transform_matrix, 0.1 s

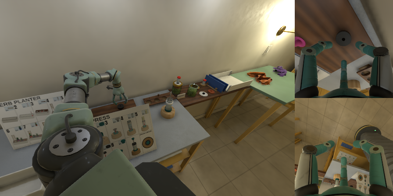R 546 -348 299, 0 0 -100, -88 48 0, 55, tips 0 -36 147, 31 18 147, -31 18 147. L 392 675 93, 0 -1 -100, 57 82 0, 67, tips 0 42 147, 36 -21 147, -36 -21 147. Base. Head 44 40. Camera 87 63 672, 54 54 -65, 70 -71 0
right matrix: -0.480 -0.877 0.003 0.546 -0.877 0.480 -0.002 -0.348 0.000 -0.004 -1.000 0.299; gripper: 0.055; thumb: 0.000 -0.036 0.147; index: 0.031 0.018 0.147; middle: -0.031 0.018 0.147
left matrix: -0.823 0.568 0.001 0.392 0.568 0.823 -0.005 0.675 -0.004 -0.004 -1.000 0.093; gripper: 0.067; thumb: 0.000 0.042 0.147; index: 0.036 -0.021 0.147; middle: -0.036 -0.021 0.147
base: 0.000 0.000 0.000
head: 0.776 0.697

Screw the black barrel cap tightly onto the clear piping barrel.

right matrix: -0.480 -0.877 0.003 0.546 -0.877 0.480 -0.001 -0.349 0.000 -0.003 -1.000 0.299; index: 0.031 0.018 0.146
left matrix: -0.880 0.475 0.000 0.384 0.475 0.880 -0.007 0.687 -0.003 -0.006 -1.000 0.062; index: 0.036 -0.020 0.146; middle: -0.036 -0.020 0.147
